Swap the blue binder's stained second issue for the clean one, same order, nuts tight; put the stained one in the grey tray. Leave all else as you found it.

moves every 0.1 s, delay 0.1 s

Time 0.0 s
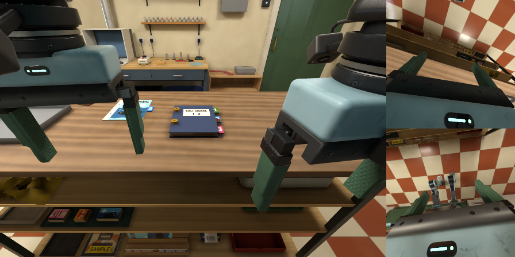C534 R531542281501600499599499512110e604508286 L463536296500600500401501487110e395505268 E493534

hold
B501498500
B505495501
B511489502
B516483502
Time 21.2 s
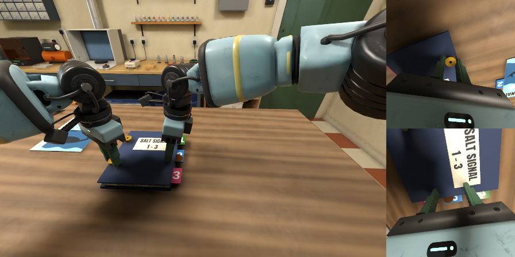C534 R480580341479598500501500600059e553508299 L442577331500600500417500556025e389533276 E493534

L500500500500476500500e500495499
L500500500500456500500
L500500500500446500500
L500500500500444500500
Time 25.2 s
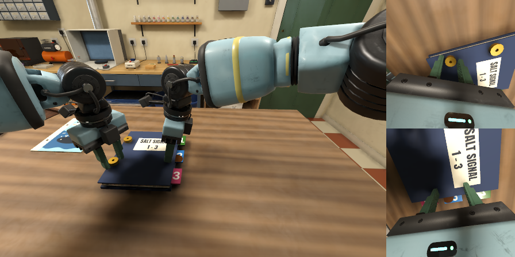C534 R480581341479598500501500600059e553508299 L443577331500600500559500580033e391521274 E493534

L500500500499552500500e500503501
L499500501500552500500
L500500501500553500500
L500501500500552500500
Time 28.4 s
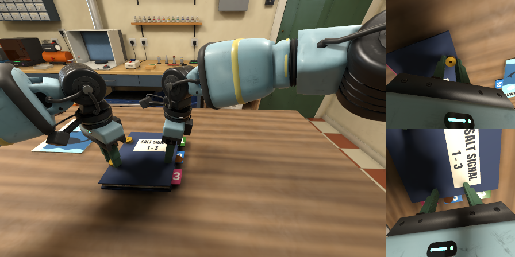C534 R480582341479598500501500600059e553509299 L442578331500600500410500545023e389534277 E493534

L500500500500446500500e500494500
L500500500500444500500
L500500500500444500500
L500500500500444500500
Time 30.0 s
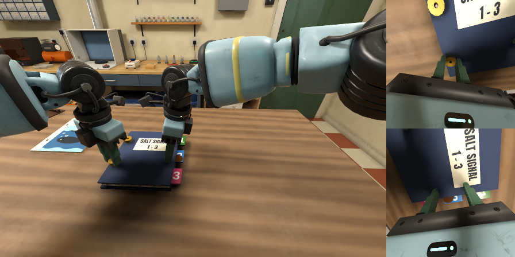C534 R480581341479598500501500600060e553508299 L442577331500600500593500463023e390526275 E493534

L500501500500444501500
L500501500500444500500e501494499
L500501500500443500500
L500501500500444500500
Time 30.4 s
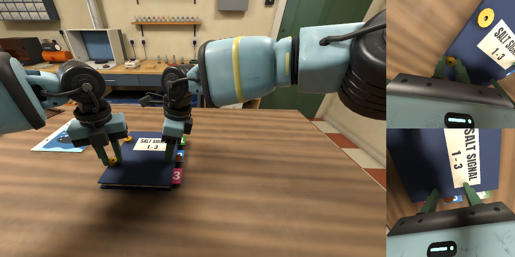C534 R480581341479598500501500600060e553508299 L443577331500600500584500554023e390523275 E493534

L500501500500444500500e502493499
L500501500500444501500
L500501500500444500500
L500501500500444500500e503490498
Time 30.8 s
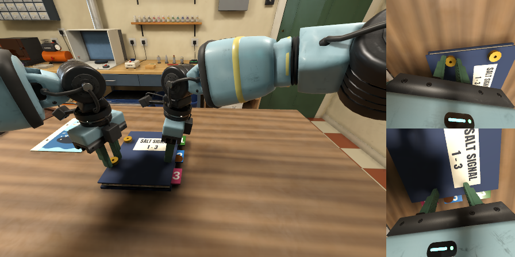C534 R480581341479598500501500600059e553508299 L443576331500600500527500596023e391520274 E493534

L500501500500444500500
L500501500500447500500
L500501500500467500500
hold
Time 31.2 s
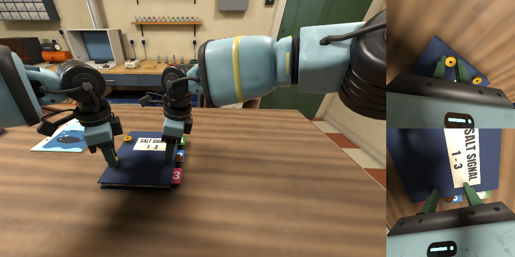C534 R480581341479598500501500600059e553508299 L443576331500600500452500587023e392516273 E493534

hold
L500501500500500500500
hold
L500501500500504500510
L500501500500523500500
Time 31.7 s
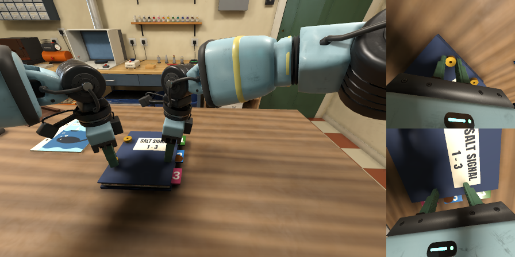C534 R480581341479598500501500600060e553508299 L443576331500600500448500585023e392516273 E493534

L500500500500543500500
L500499501500552500500
L500500501500554500500
L500501501500554500500e499504501
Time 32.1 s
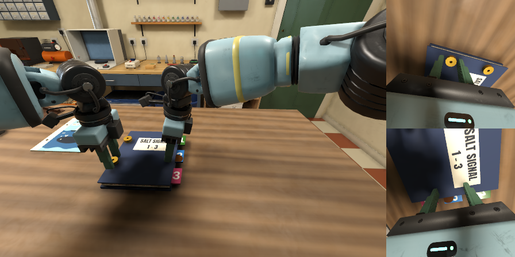C534 R480581341479598500501500600059e553508299 L443576331500600500508500600033e391519274 E493534

L500500500500555500500
L500500500500555500500
L499501500499554500500
L500500501499553500500
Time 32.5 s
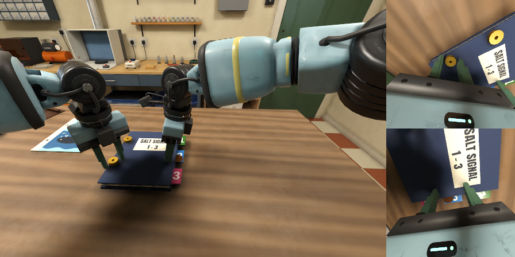C534 R480581341479598500501500600059e553508299 L443577331500600500584500555033e390523275 E493534

L500500501500554500500
L500500500500554500500e499503500
L500501500500554499500
L500500501500554499500
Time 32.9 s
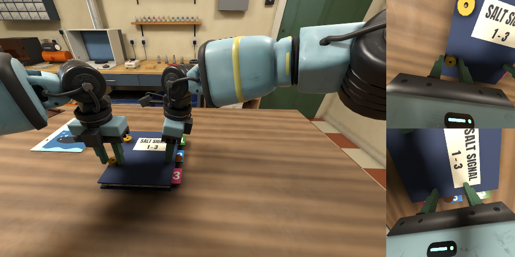C534 R480581341479598500501500600059e553508299 L443576331500600500597500477033e390525275 E493534

L499500500500554500500
L500500500500554500500
L500501500500554500500e500503501
L500500501500554500500
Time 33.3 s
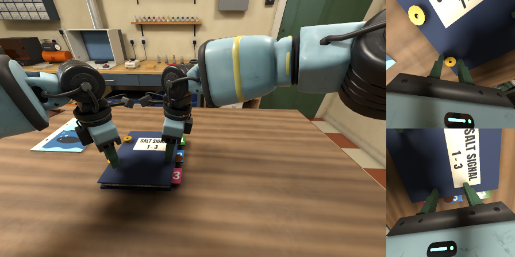C534 R480581341479598500501500600059e553508299 L443576331500600500559500420033e390527275 E493534

L500500501500550500500
L500501500500532500500
hold
hold
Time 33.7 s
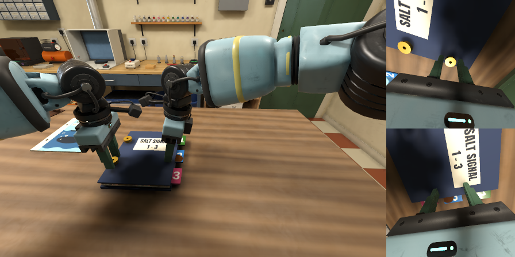C534 R480581341479598500501500600059e553508299 L443576331500600500505500400033e390529276 E493534

L500500501499500500479
hold
L500500500500500500500
hold
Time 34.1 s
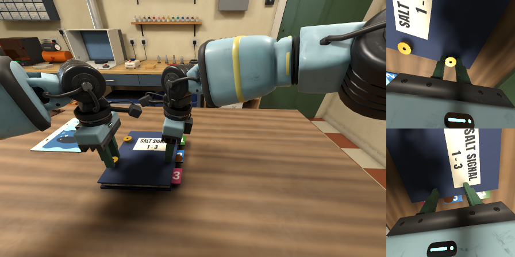C534 R480581341479598500501500600060e553508299 L442576331500600500505500400025e390529276 E493534

L500500500500496500500
L500500500500477500500
L500500500500457500500e501493499
L500500500500448500500
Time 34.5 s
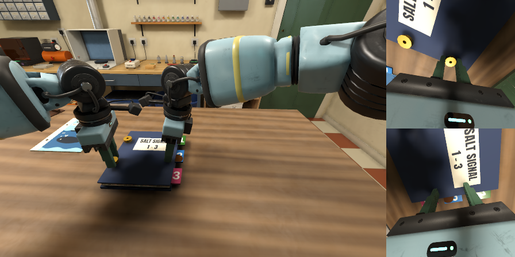C534 R480581341479598500501500600060e553508299 L442576331500600500528500404025e390528276 E493534

L500500500500447500500
L500500500500446500500
L500500500500446500500
L500500500500445501500e502492499
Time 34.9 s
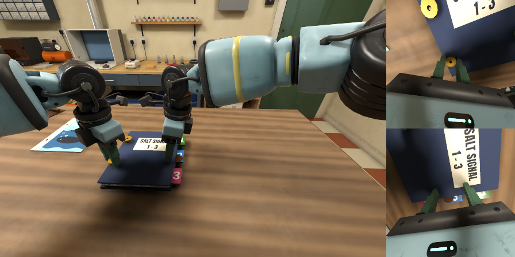C534 R480581341479598500501500600060e553508299 L442576331500600500588499453025e390526275 E493534

L500500500500446501500
L500500500500446500500
L500500500500446500500
L500500500500446501500e502493499
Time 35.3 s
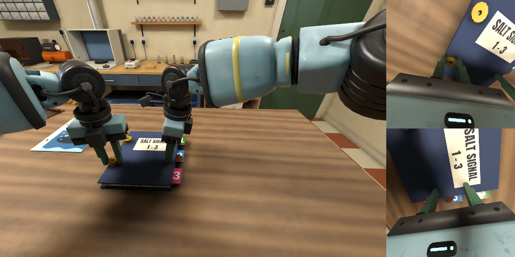C534 R480581341479598500501500600060e553508299 L443576331501600500595499532025e390524275 E493534

L500500500500446501500
L500500500500446501500
L500500500500445500500e502491498
L500500500500446500500
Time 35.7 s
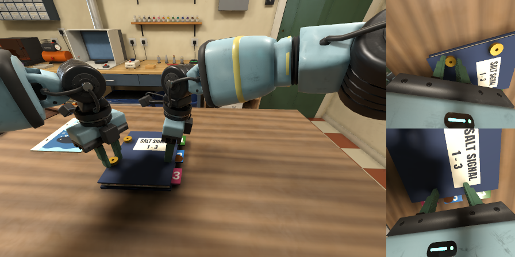C534 R480581341479598500501500600060e553508299 L443576331500600500533500594025e391520274 E493534

L500500500500446500500
L500500500500446500500
L500500500500450500500
L500499500500469500500
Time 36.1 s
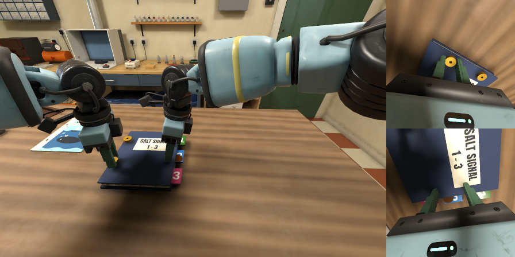C534 R480581341479598500501500600060e553508299 L443576331500600500457500590025e392517273 E493534

L500497500500488500500
L500493500
L500491500
L500493501
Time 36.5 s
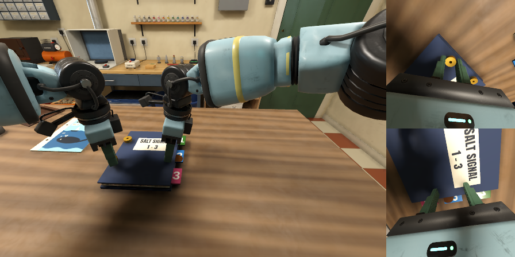C534 R480581341479598500501500600059e553508299 L443574331500600500447500585025e392517273 E493534

L500496501e502495499
L500498500
hold
hold
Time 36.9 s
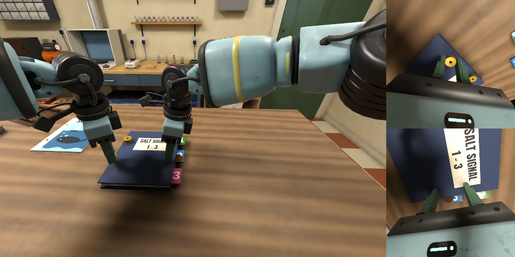C534 R480581341479598500501500600059e553508299 L443572331500600500448500585025e392515273 E493534

hold
L498500499500509500500
L495500498500519500500
L491500495499532500500
L488500493499544500500
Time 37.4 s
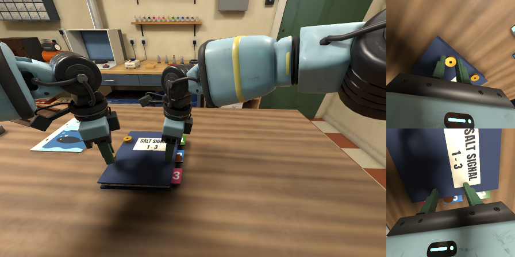C534 R480581341479598500501500600059e553508299 L441572330500600500465500594025e390516272 E493534

L487501492500550500500
L487501492500551500500e487505492
L486500493500551500500
L486500492499552500500
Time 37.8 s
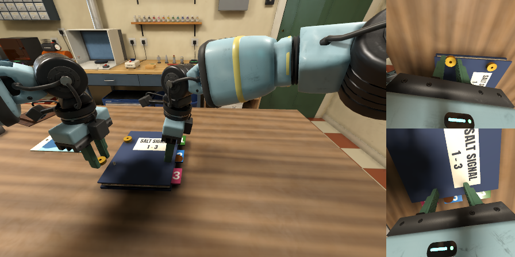C534 R480581341479598500501500600060e553508299 L436573326500600500538500593025e384519268 E493534

L487501492499552500500
L487500492500552500500
L487500492500552499500e488505490
L486500492500552500500e489504490
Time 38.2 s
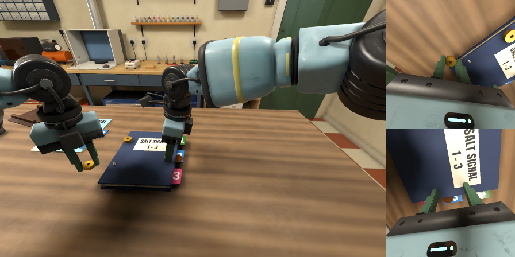C534 R480581341479598500501500600059e553508299 L430573323500600500592500540025e379523265 E493534

L487499493500552500500e489505490
L487501492499551500500e489506490
L488504493499545500500
L491508494500537500500
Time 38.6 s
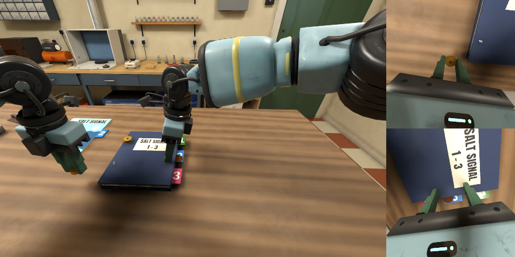C534 R480581341479598500501500600060e553508299 L425573320500600500596500473025e375525262 E493534

L494515497500524500500
L498521499500511500500
L499522500
L500517500500501499500
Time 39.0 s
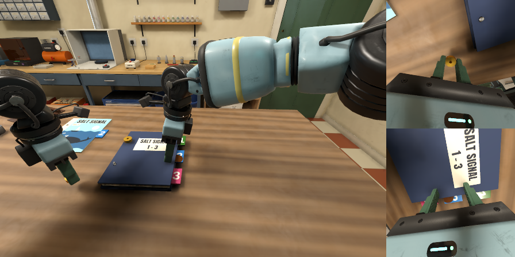C534 R480581341479598500501500600060e553508299 L422579318500600500580500440025e372529260 E493534

L500511500
L500506500500500500500
hold
hold
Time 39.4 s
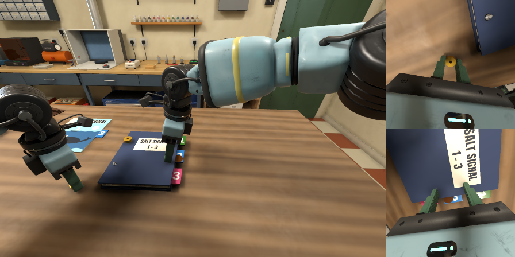C534 R480581341479598500501500600060e553508299 L422584318500600500579500439025e372531260 E493534

hold
L500500501500500500513
hold
hold
hold
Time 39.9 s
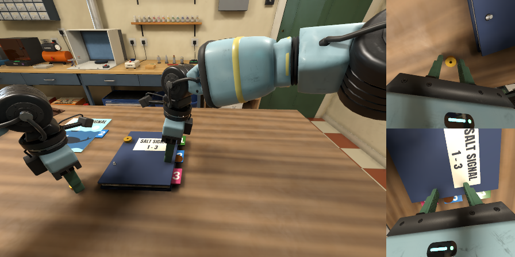C534 R480581341479598500501500600059e553508299 L422584318500600500579500439038e372531260 E493534

L500498500
L500494500
L500488500
L500481501
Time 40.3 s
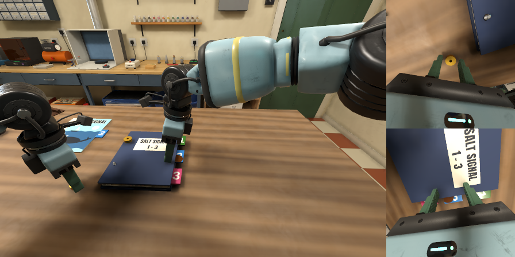C534 R480581341479598500501500600059e553508299 L422582318500600500579500439038e372531260 E493534

L501479504500506500500
L504482508500515500500e507489505
L507487513500526500503
L510492518500537500500
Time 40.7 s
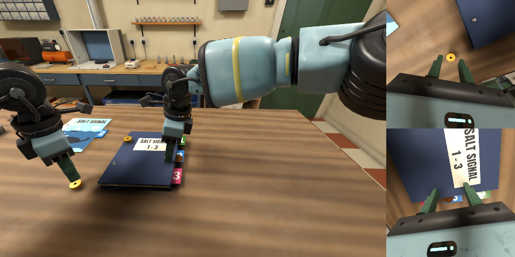C534 R480581341479598500501500600059e553508299 L423574320500600500569500428038e374527261 E493534

L512498521499545500500
L513500523500548500500
L513500524500549500500e520501519
L513499523500549500500e520499517
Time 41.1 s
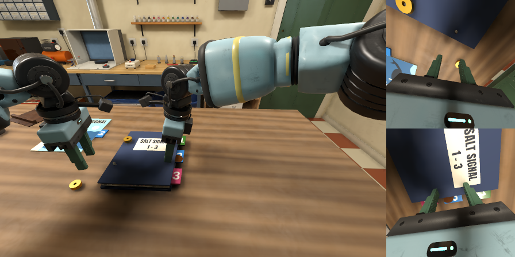C534 R480581341479598500501500600059e553508299 L428573329500600500509500400041e381528268 E493534

L513499523500549500500
L513500523500549500500
L513500523500549500500
L513499524501549500500
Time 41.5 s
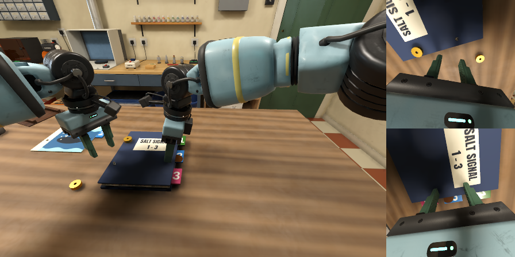C534 R480581341479598500501500600059e553508299 L434572339500600499440499420041e390528276 E493534

L513499523500549500500
L513500523500549500500
L513500523500548500500
L512499521500545500500
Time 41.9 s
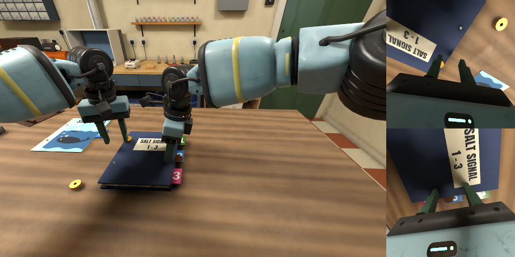C534 R480581341479598500501500600060e553508299 L440572349500600500402500480041e401530283 E493534

L510499518500538500500
L507500513500526500500
L504500507501516500500
hold
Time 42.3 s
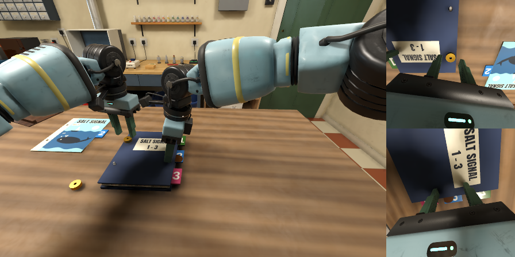C534 R480581341479598500501500600060e553508299 L444572356500600499404500529041e412530287 E493534

L500500501
hold
hold
L499504500
L499509499499501500500
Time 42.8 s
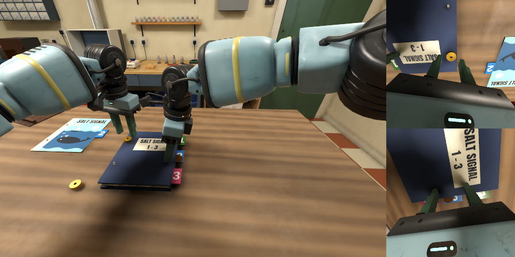C534 R480581341479598500501500600059e553508299 L444572356500600500405500532041e412530287 E493534

L499512499
L499512499500501500493
L499510500
L500507501
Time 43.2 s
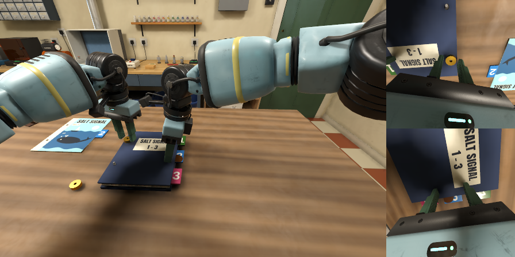C534 R480581341479598500501500600059e553508299 L443576355500600500406500533034e411532287 E493534

hold
L500501500
hold
hold
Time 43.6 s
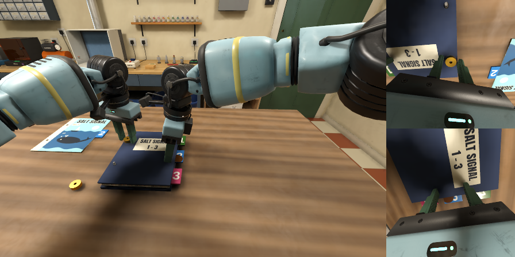C534 R480581341479598500501500600059e553508299 L443578356500600500406500533034e411533287 E493534

L500501500500500500478
hold
hold
hold
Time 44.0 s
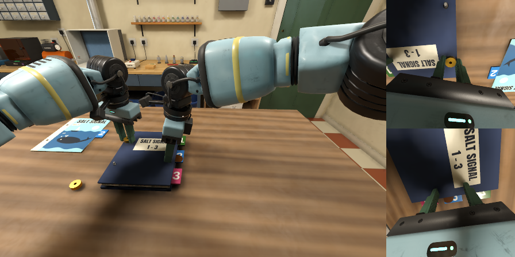C534 R480581341479598500501500600059e553508299 L443578356500600500406500533024e410533287 E493534

L500500501500496500500
L500500501500476500500e502496501
L500500500500455500500
L500500500500445500500
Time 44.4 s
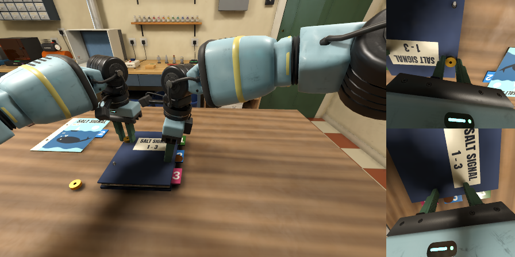C534 R480580341479598500501500600059e553508299 L443577355500600499400500501025e411532287 E493534

L500500501501443500500
L500500501501443500500
L500500500500443500500
L500500500500443500500
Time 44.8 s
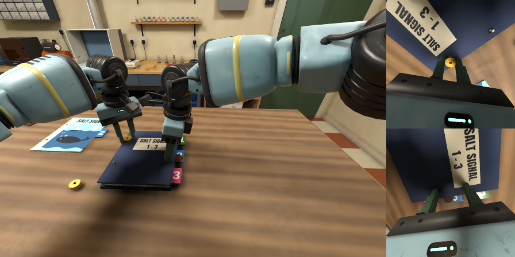C534 R480580341479598500501500600059e553508299 L444577355500600500432500426025e411532287 E493534

L499500500500443500500
L499500500500443500500
L499500500500443500500e499495498
L500500500500443500500
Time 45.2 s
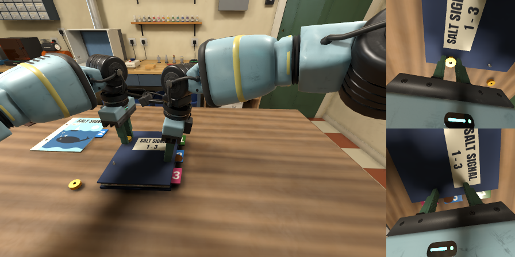C534 R480581341479598500501500600060e553508299 L444577356500600500510500401023e410531287 E493534

L500500500500444501500
L500500500500444501500
L500500500500444500500
L500500500501444500500
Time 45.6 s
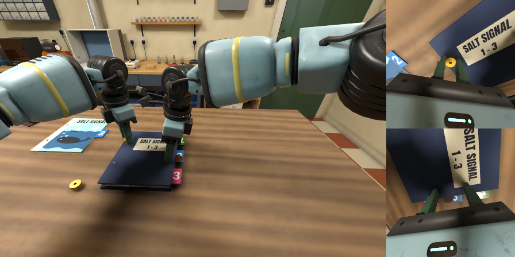C534 R480581341479598500501500600060e553508299 L443578356500600499574500433023e411531287 E493534

L500500500501444500500
L500500499500444500500
L500500499500444500500
Re499500500 L500500499500444500500e501494499
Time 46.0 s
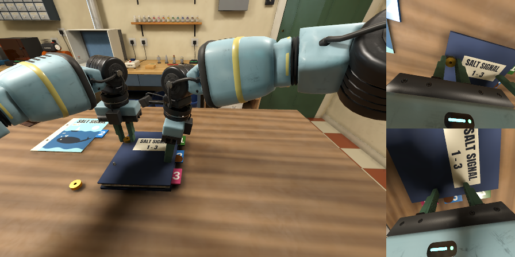C534 R480581341479598500501500600060e553508299 L443578356500600500599500510023e411530286 E493534

L501500499500443500500
L501500499500444500500
L501500500500444500500
L501500500500444500500
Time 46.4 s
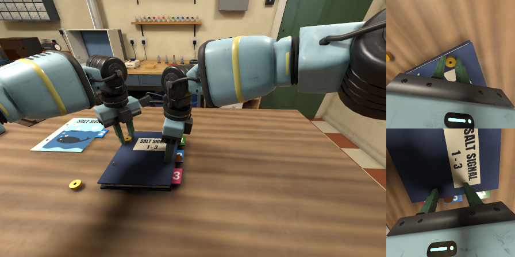C534 R480581341479598500501500600060e553508299 L443577356500600500559500581023e411528286 E493534

L501500500500444500500
L501500500500444500500
L501500500500444500500
L501500500500444500500
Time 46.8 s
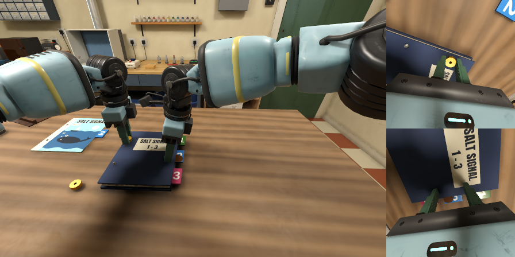C534 R480581341479598500501500600059e553508299 L443577356500600500479500598023e411527286 E493534

L501500500500448500500
L501500500500467500500
L501500501500488500500
hold
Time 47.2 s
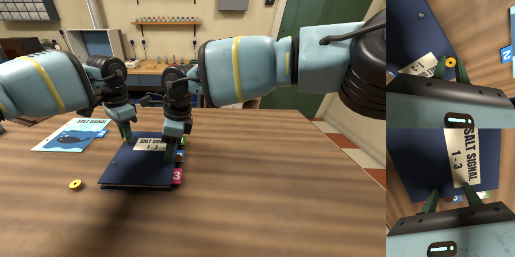C534 R480581341479598500501500600060e553508299 L443577355500600500427501569023e411526286 E493534

hold
L501500501500523500510
L501500501500547500500
L500500500500556500500e499501500
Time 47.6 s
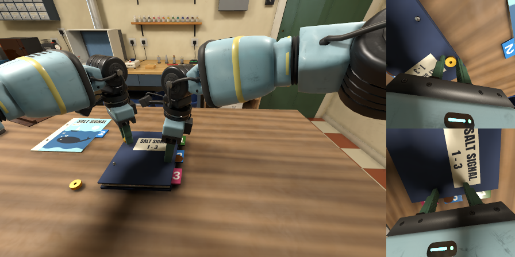C534 R480581341479598500501500600060e553508299 L444577356500600500444500583033e411527286 E493534

L499501500500556500500
L499500500500556500500
L500501500500556500500
L500500501500556500500
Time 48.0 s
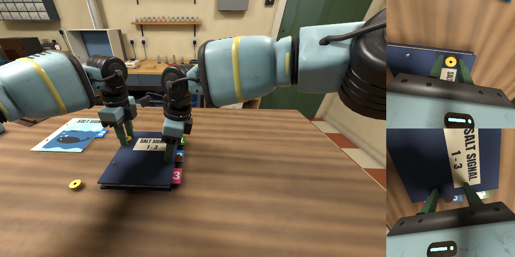C534 R480581341479598500501500600059e553508299 L444577355500600500535500594033e411528286 E493534

L500500501500556500500
L500500500499556500500
L500501500499556500500
L500501501500556500500
